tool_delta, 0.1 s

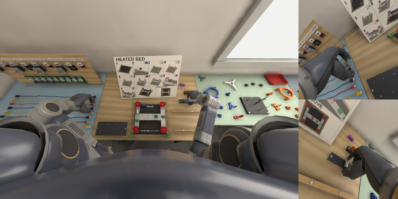R 297 665 330, 0 100 0, 1 0 100, 24, tips 15 20 124, 15 74 126, 7 44 74, -10 40 66, -21 39 59. L -341 534 228, 0 100 0, -1 0 -100, 44, tips 15 -17 124, 24 -76 126, 6 -76 125, -10 -40 66, -22 -39 60. Base. Head 0 63. Camera 685, 0 89 45, 100 0 0

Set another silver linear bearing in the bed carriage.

R500500499500500500496t500504500i500495500m500500500r500500500l500500500 L500500500500500500499t500500500i500500500m500500500r500500500l500500500 B500500500 E500500
